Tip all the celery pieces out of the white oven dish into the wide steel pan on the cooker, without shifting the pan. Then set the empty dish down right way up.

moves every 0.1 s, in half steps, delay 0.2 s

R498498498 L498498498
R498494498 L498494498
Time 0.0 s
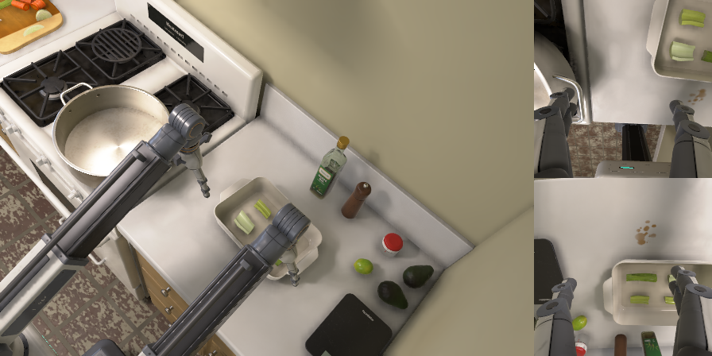C558 R542773351501600500427500569126t500425646i512574647m488574647e526722335 L480767410500600500573500432126t500575645i512426647m488426647e464717393

R498484498e500486500 L498484498e500486500
R498470498e500472500 L498470498e500474500
R498456498e500460500 L498456498e500460500
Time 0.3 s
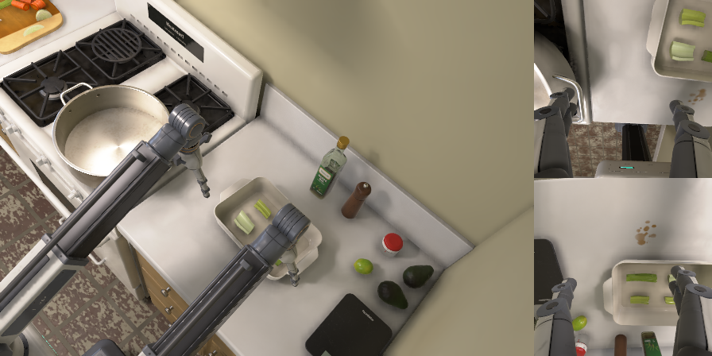C558 R542773351501600500427500569126t500425646i512574647m488574647e526721335 L480766410500600500573500432126t500575645i512426647m488426647e464716393

R498448500e502454502 L500448498e502452502
R500444500e502448502 L500442498e500448500
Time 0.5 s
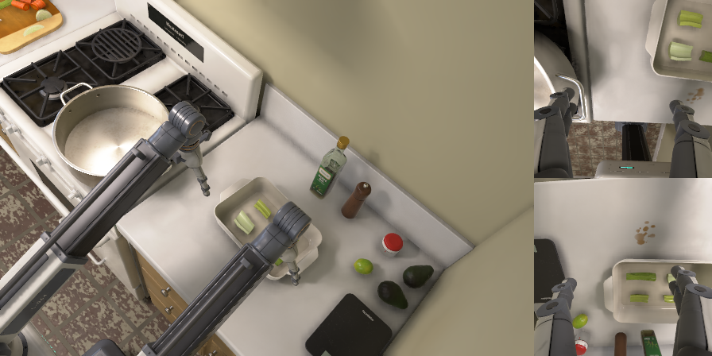C558 R542769351501600500427500569126t500425646i512574647m488574647e526717335 L480763410500600500573500432126t500575645i512426647m488426647e464712393

R498446498e500450500 L498446498e500450500
R498452498e500456500 L498452500e500456500
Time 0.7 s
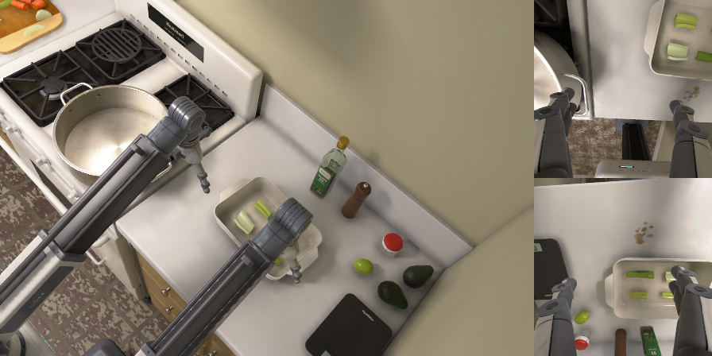C558 R542764351500600500427500569126t500425646i512574647m488574647e526712335 L480757410500600500573500432126t500575645i512426647m488426647e464706393

R498452498e500454500 L498452500e500456500
R500452498e500456500 L498452498e500456500
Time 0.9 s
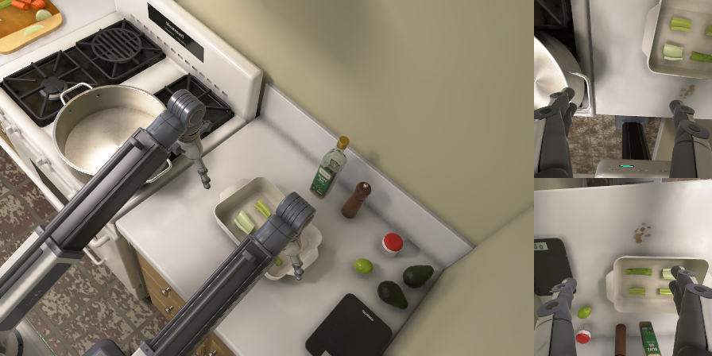C558 R542759351500600500427500569126t500425646i512574647m488574647e526707335 L480752410500600500573500432126t500575645i512426647m488426647e464701393

R498454498e500456500 L498454498e500458500
R498452498e500456500 L500452498e500456500
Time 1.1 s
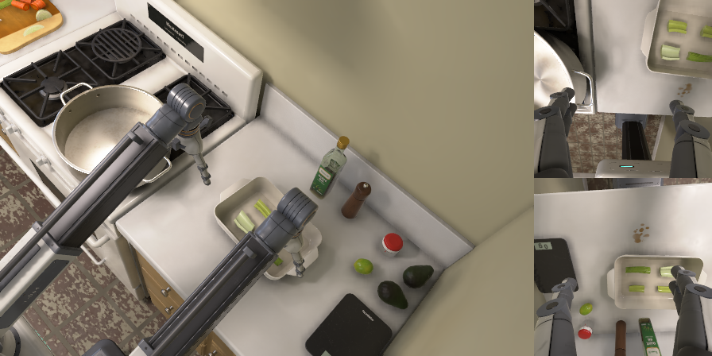C558 R542754351500600500427500569126t500425646i512574647m488574647e526702335 L480747410500600500573500432126t500575645i512426647m488426647e464696393

R498452500e500454500 L500452498e500454500
R498452498e500454500 L498452498e500454500
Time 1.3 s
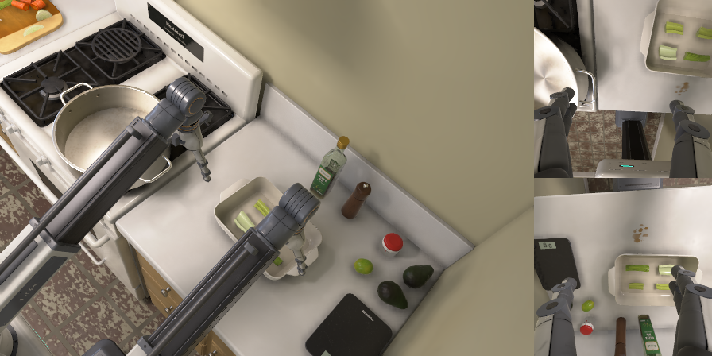C558 R542749351501600500427500569126t500425646i512574647m488574647e526697335 L480743410500600500573500432126t500575645i512426647m488426647e464692393

R498452498e500454500 L498452498e500456500
R498454498e500456500 L498454500e500456500
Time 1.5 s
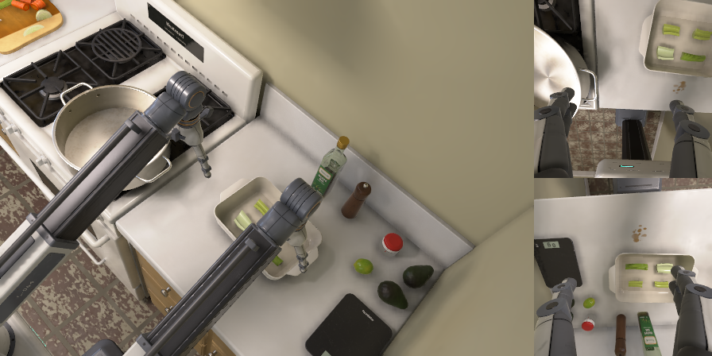C558 R542744351501600500427500569126t500425646i512574647m488574647e526692335 L480738410500600500573500432126t500575645i512426647m488426647e464687393

R500462498e500464500 L498462498e500464502
R500474498e500476500 L498474498e500474500
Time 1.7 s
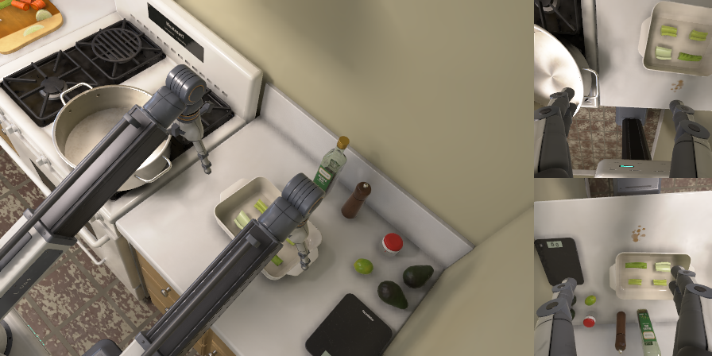C558 R542740351501600500427500569126t500425646i512574647m488574647e526688335 L480733410500600500573500432126t500575645i512426647m488426647e464682393

hold
hold
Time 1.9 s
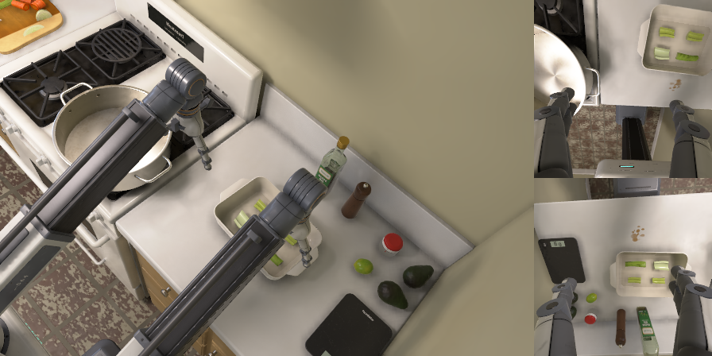C558 R542736351501600500427500569126t500425646i512574647m488574647e526685335 L480730410500600500573500432126t500575645i512426647m488426647e464680393

hold
hold
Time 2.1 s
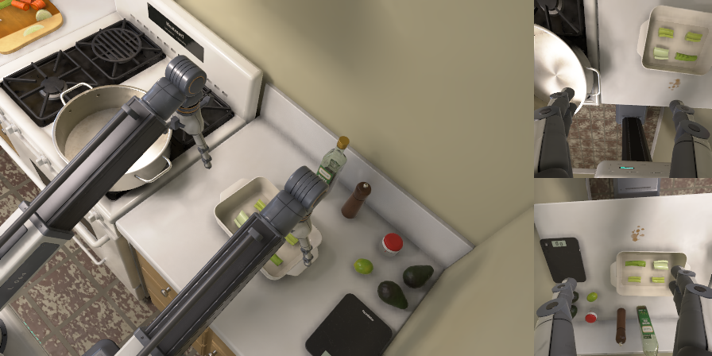C558 R543736351500600500427500569126t500425646i512574647m488574647e526685335 L480729410500600500573500432126t500575645i512426647m488426647e464679393

hold
R496496498500506498500t500505500i500495500m500495500 Lt500495500i500505500m500505500
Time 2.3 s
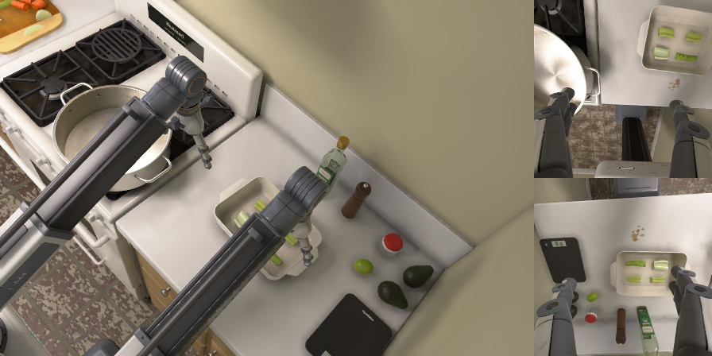C558 R543736351501600500427500569126t500425646i512574647m488574647e526685335 L480729410500600500573500432126t500575645i512426647m488426647e464679393

R496496500500512494500t500512500i500488500m500488500 L498496500502500498500t500488500i500512500m500512500
R496498500502520492500t500511500i500489500m500489500 L496496502t500488500i500512500m500512500
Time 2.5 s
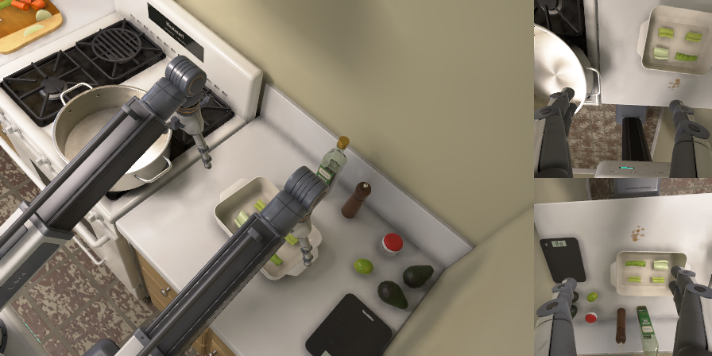C558 R542736351501600500427500569126t500425646i512573647m488573647e526685335 L480729410500600500573500432126t500575645i512426647m488426647e464679393

R496500500502526490500t500510499i500490499m500490499 L492496502502500498500t500490500i500511500m500511500
R494504500502532486500t500507499i500490499m500490499 L490498504502500498500t500493500i500511500m500511500
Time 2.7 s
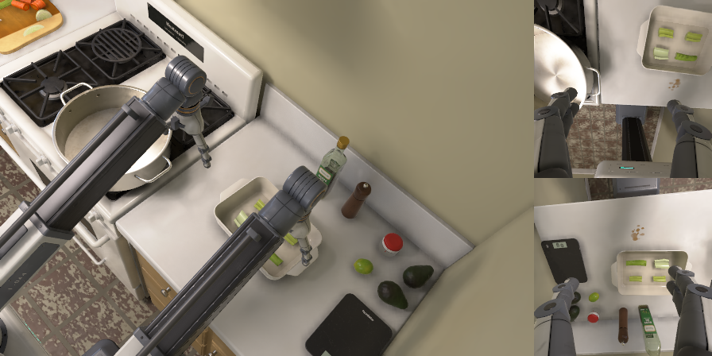C558 R542736352503600500431502573114t500434646i512565647m488565647e524685334 L480729410501600501573500432115t500567646i512435647m488435647e463679393

R490508502502534484500t500506500i500489500m500489500 L490498508502500496500t500495500i500511500m500511500
R488510504504536484500t500506500i500488500m500488500 L486500510504500496500t500495500i500511500m500511500
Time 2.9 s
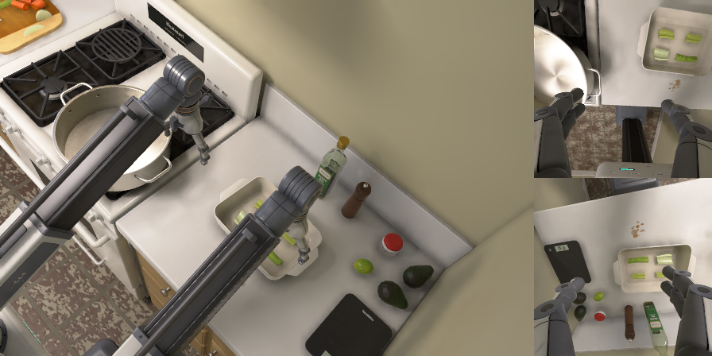C558 R542736352507600501439503579103t500439646i512559647m488559647e521686334 L479729410501600502573500432103t500561646i512441647m488441647e462679393

R488514506506536484500t500506500i500487500m500487500 L484500512504502496500t500494500i500511500m500511500
R488518506508536484500t500507500i500488500m500488500 L482500514t500492500i500511500m500511500
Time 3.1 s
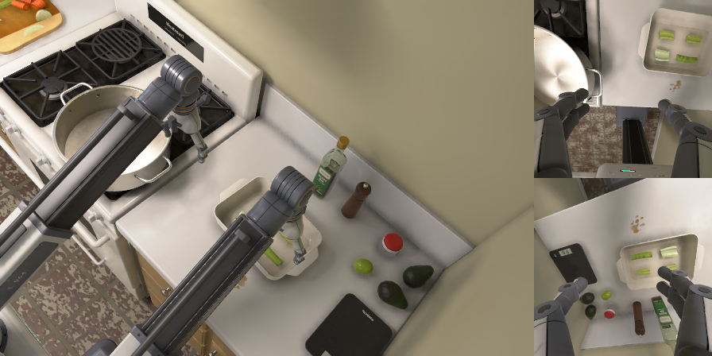C558 R541737352513599500450506586093t500443646i512552647m488552647e517687335 L478729412503600502573500432092t500558646i512448647m488448647e461680393

R486520506510536484500t500508500i500488500m500488500 L480500518502500496500t500491500i500511500m500511500
R484522506512534482500t500509500i500488500m500488500 L478500520504500496500t500491500i500512500m500512500
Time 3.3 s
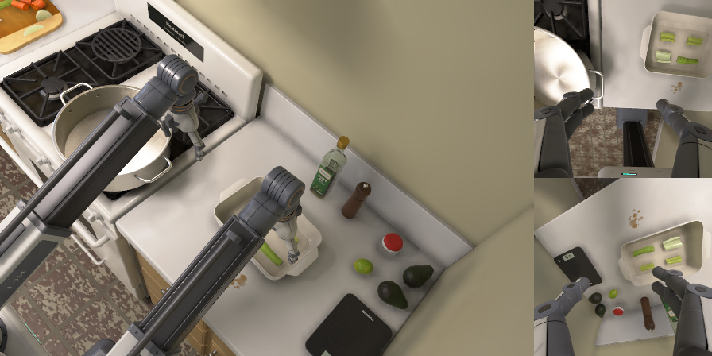C558 R540739353518598501462506592081t500446645i512544646m488544646e513690335 L477730413504600504573500431082t500554646i512455647m488455647e459680394

R482526506512534482500t500509500i500488500m500488500 L474500522t500491500i500512500m500512500
R480530508514534484500t500509500i500489500m500489500 L472502524504500498500t500492500i500512500m500512500
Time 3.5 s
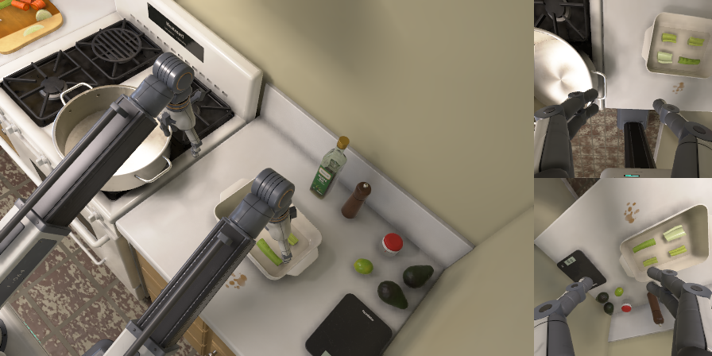C558 R539742354524597502475504597069t500451646i512538647m488538647e509693334 L475730415505600504573499432070t500548646i512461647m488461647e456680395

R480532510514534484500t500511500i500495500m500495500 L470504526504500498500t500492500i500506500m500506500
R478536510516532484500t500512500i500496500m500496500 L468504526506500496500t500489500i500505500m500505500
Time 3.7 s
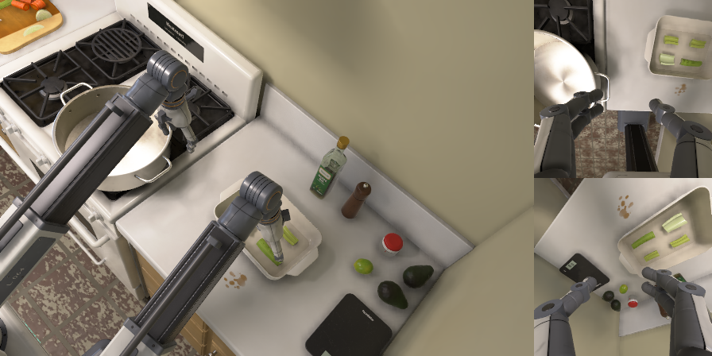C558 R538745355530595503487501599057t500457646i512531647m488531647e504697334 L472730418506600505573500431058t500543646i512468647m488468647e453681397

R478540510518532484500t500512500 L466504530t500488500
R478542512522530484500t500502499i500496499m500496499 L466504532504500498500t500498499i500504499m500504499
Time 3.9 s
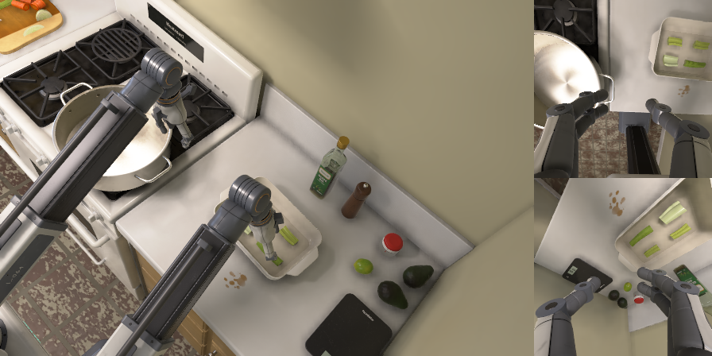C558 R536748356536593504499496600047t500463646i512527647m488527647e499701334 L469731421507600507573500431049t500538646i512473647m488473647e450682399

R476544514522530484500t500508498i500492498m500492498 L464504534506500498500t500492498i500508498m500508498
R474544514524528484500t500502500i500499500m500499500 L462506534506500496500t500497499i500501499m500501499
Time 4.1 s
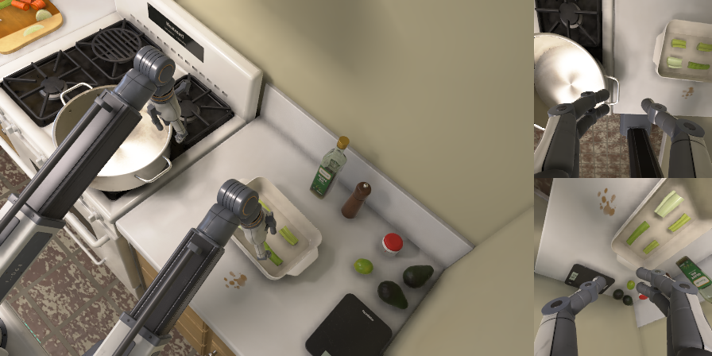C558 R534753357542591506510489599038t500470646i512525647m488525647e494707334 L466732424508599508573500431039t500531646i512474647m488474647e447682401

R474548512526528486500t500509498i500496499m500496499 L458506536506500496500t500490498i500504499m500504499
R474550512528526488500t500500501i500504501m500504501 L458508538t500498501i500496501m500496501
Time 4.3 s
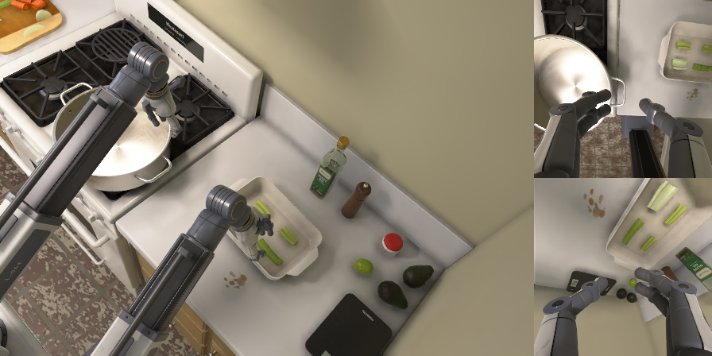C558 R532758359547588508520481596032t500473644i512521645m488521645e489713333 L462733428509599511573501431033t500529645i512479646m488479646e443683403

R472552514530524488500 L458508540504500498500t500500501
R472554516530522488500 L458510542506500498500
